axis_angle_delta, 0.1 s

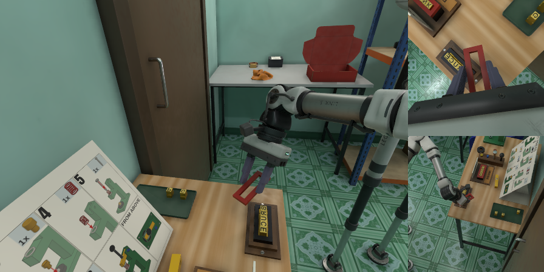R 680 -35 97, 42 25 -87, 50 -87 -1, 41. Base. Camera 863 359 491, -15 -85 -50, -98 20 -6

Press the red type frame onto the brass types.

position: -0.4 3.5 -0.4; rotation: 0.20 -0.13 0.97 21.1; gripper: 3.3
base: 0.0 0.0 0.0
